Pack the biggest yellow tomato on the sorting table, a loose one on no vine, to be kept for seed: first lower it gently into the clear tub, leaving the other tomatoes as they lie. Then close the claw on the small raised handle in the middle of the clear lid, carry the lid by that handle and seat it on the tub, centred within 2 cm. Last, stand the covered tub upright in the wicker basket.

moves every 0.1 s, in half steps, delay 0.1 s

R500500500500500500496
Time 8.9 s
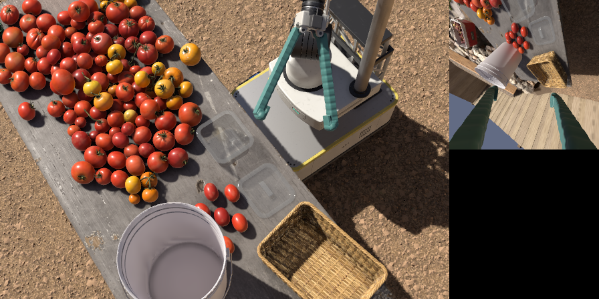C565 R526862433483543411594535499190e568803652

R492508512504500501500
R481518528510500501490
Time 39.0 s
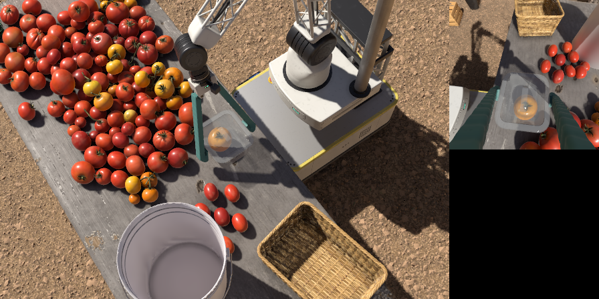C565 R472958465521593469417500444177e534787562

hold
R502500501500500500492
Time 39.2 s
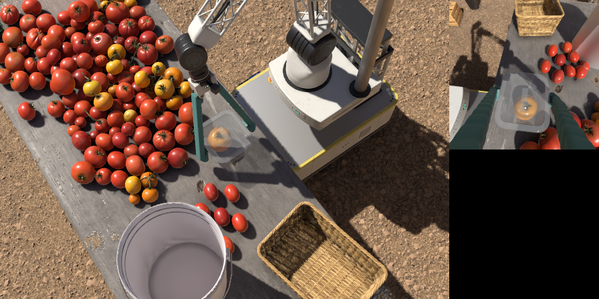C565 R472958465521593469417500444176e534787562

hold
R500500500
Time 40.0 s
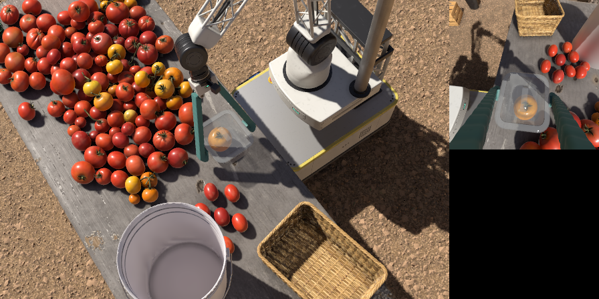C565 R472958465521593469417500444176e534787562

R500456500
R499428502
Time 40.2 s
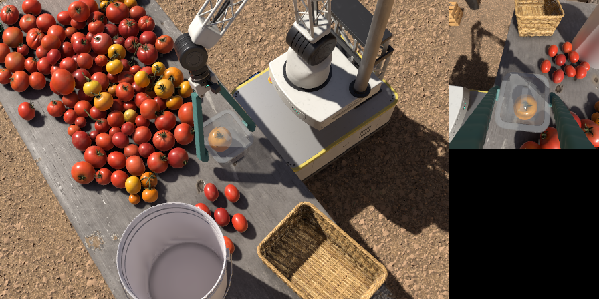C565 R472957465521593469417500444176e535787562

R499406502
R502392494
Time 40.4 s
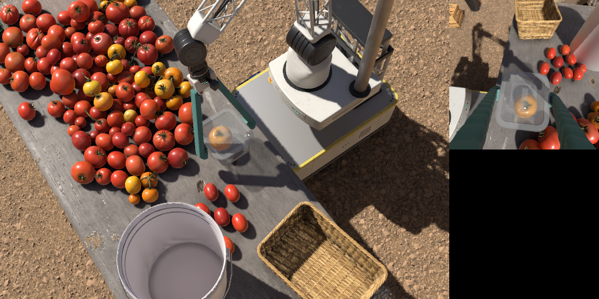C565 R472948466521593469417501444176e540786566

R509388487499498502500
R519398472499494502500
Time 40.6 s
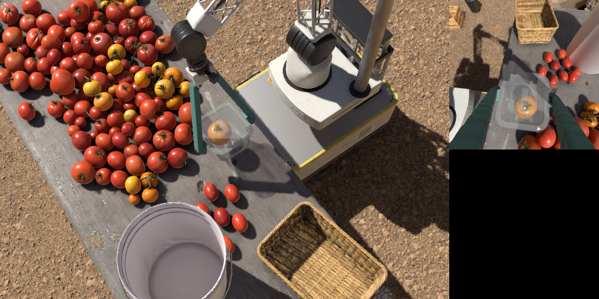C565 R472939465521593469417500444176e543786568

R528414458498486499500
R536440447498476499500
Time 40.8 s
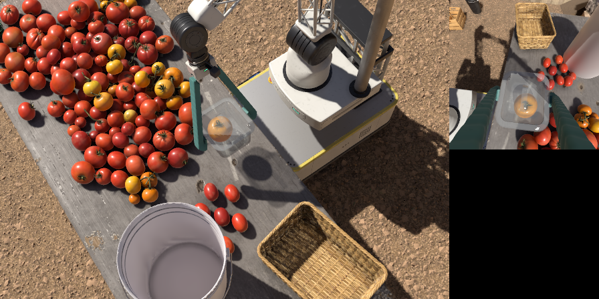C565 R474928463520593470418499443176e546786570

R540460442497466497500
R545476433497462497500
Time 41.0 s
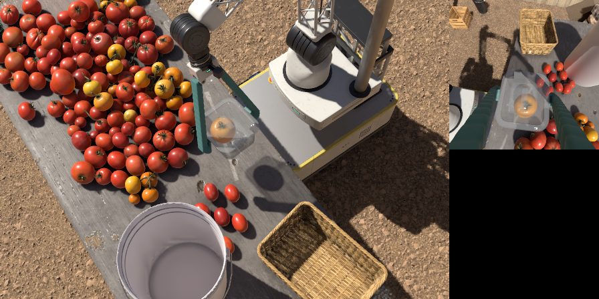C565 R479921456524593473425500434176e544786567

R550486424497462497500
R555496418497462497500
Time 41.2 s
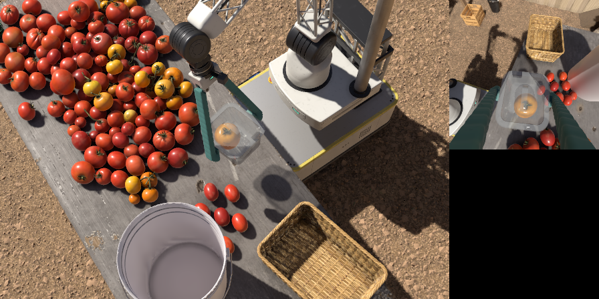C565 R484919448528593477436500424176e540787561

R557498417497462497500
R558498415495462496500
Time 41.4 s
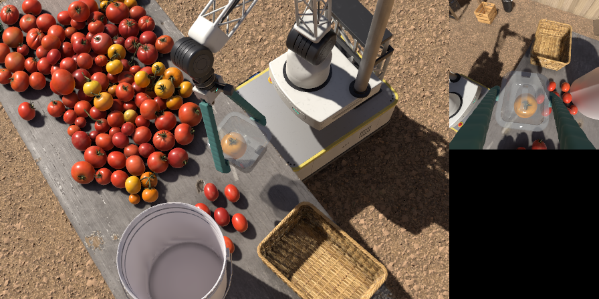C565 R490919440531593482447501415176e536788553

R558500415495462496500
R558500415497462497500
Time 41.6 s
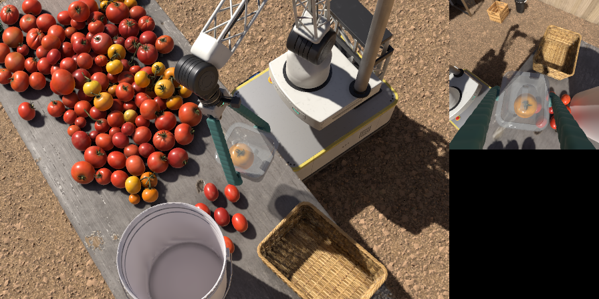C565 R495919433533593485457501410176e534789549

R558500415497462497500
R558500415497462497500
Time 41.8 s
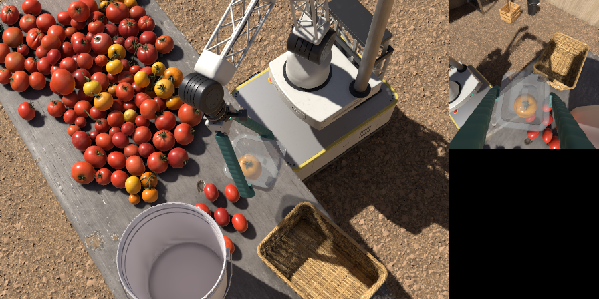C565 R502919422535593492474501403176e530792535

R558498415495464496500
R558498415495464496500
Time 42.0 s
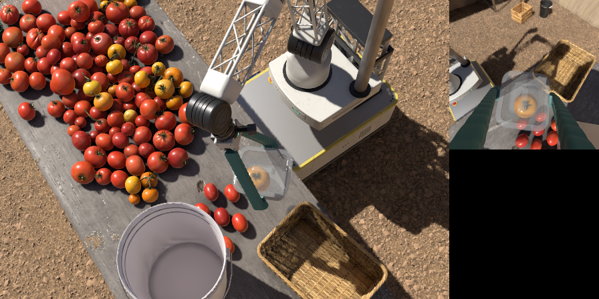C565 R507919415536593496485502401176e529794530

R558498415497464497500
R558500415497462497500
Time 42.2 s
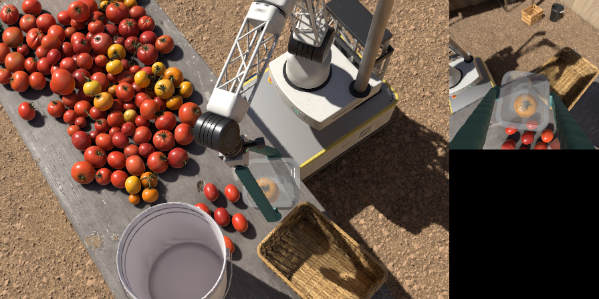C565 R513919406537593501498501400176e528797520

R557500417496462499500
R557500417497464497500
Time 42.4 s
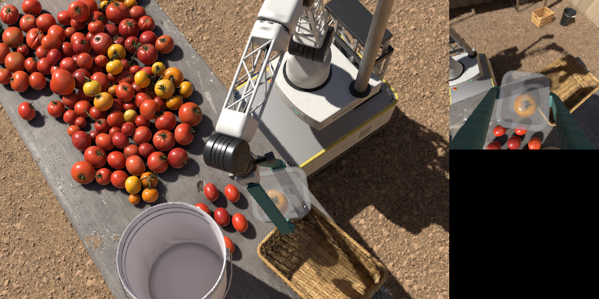C565 R521919395536593507517501401176e528803503

R558498415497464497500
R555498416497464497500
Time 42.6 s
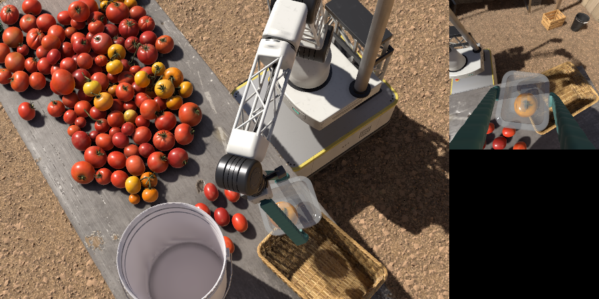C565 R527920386535593512530501405176e529809492

R557498417497464497500
R557498417497464497500
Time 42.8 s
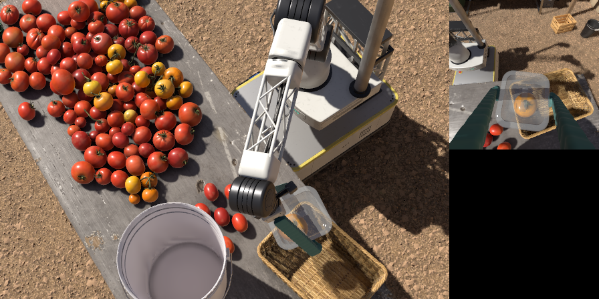C565 R532920379533593516540501409176e530812486

R554500420497464497500
R548500430500470497500
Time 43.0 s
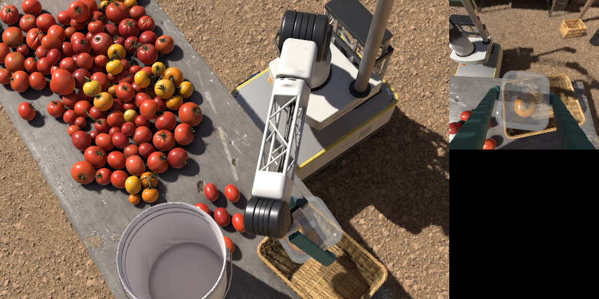C565 R539920368530593521556501417176e534823469

R541498441500476497500
R530498457497482497500
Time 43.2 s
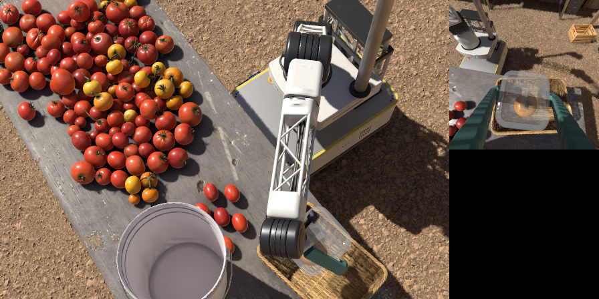C565 R544920361527593525565501424176e536831459

R519496472497486497500
R508496485
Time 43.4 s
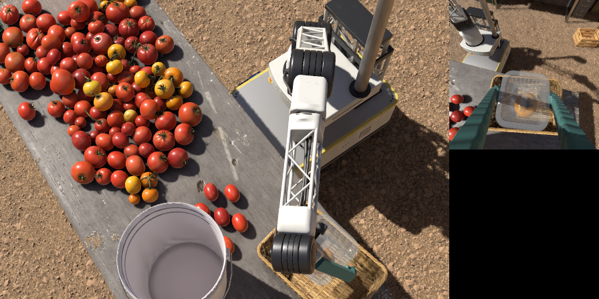C565 R547920357526593526569501427176e537833457

hold
hold
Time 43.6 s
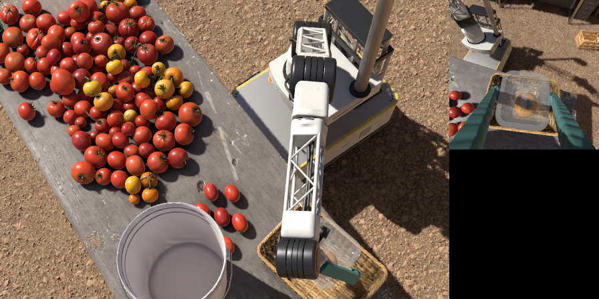C565 R548920355526593527571500430176e537836454

hold
hold
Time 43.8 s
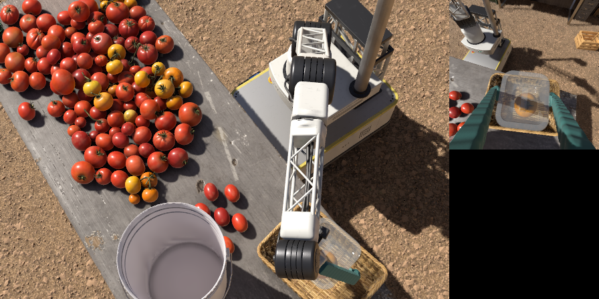C565 R548920355527593526571500429176e537835454

hold
R500492503
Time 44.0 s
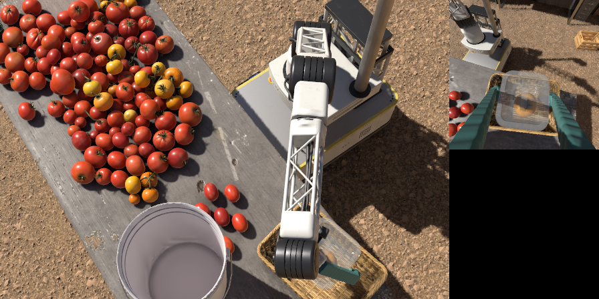C565 R548920355527593526571500429176e537835454

hold
hold
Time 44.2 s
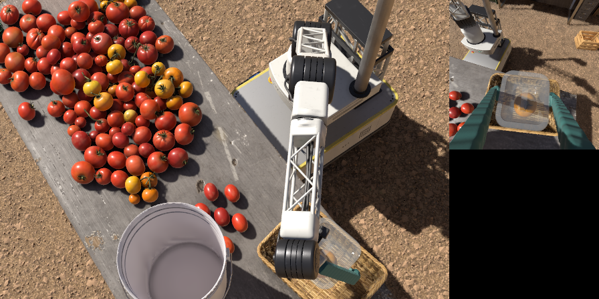C565 R548920355527593526571500429176e537835455

hold
R500512500
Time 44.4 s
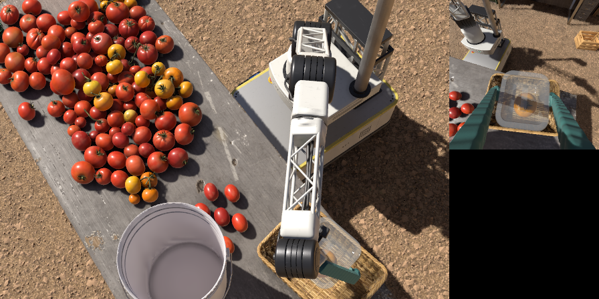C565 R548920356527593526571500429176e537835455

R500532500499498502500
R500550500
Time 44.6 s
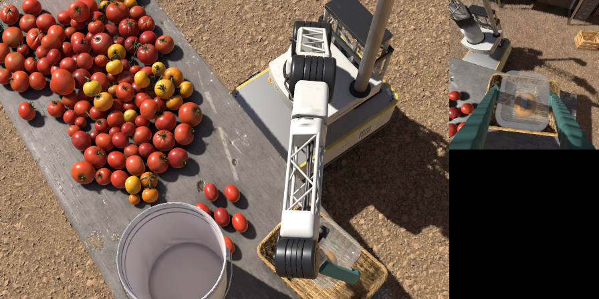C565 R548921356527593526571500429176e537835455

R500560500
R500570500
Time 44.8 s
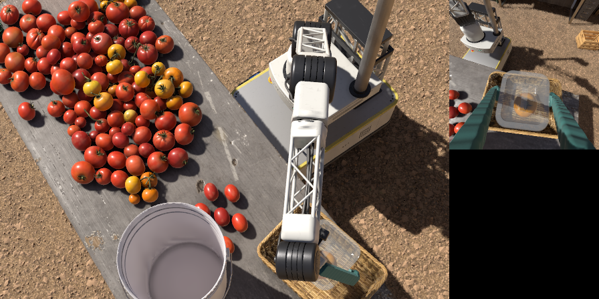C565 R548929355526593527571500430176e538835455

R499574502
R499572502
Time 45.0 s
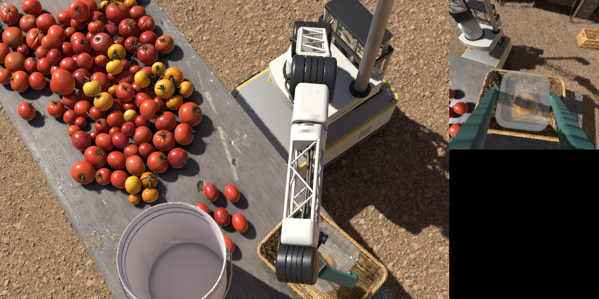C565 R548937355526593527571500430176e538835454

R497564500
R498550499
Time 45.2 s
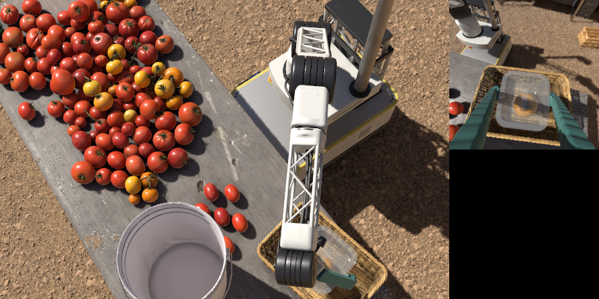C565 R548944356527593527571500430176e538835454

R500536500
R500524500
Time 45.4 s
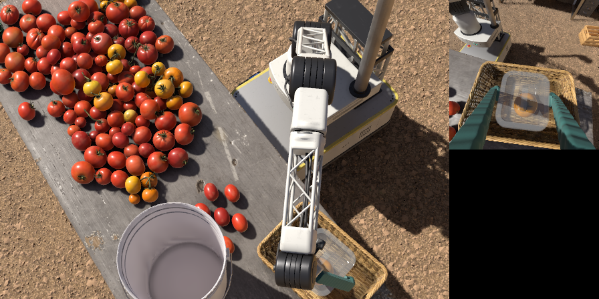C565 R548951355526593527571500430176e537836454

R499516502
R499512502
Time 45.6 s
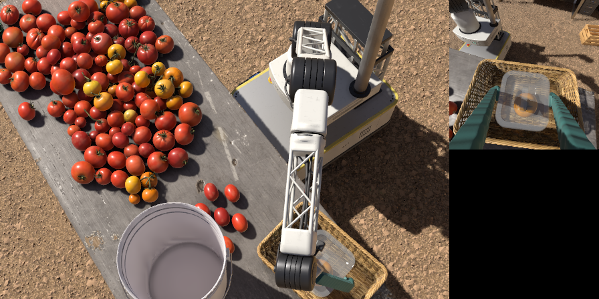C565 R548953355526593527571500430176e538836454

R500510500
R500508500
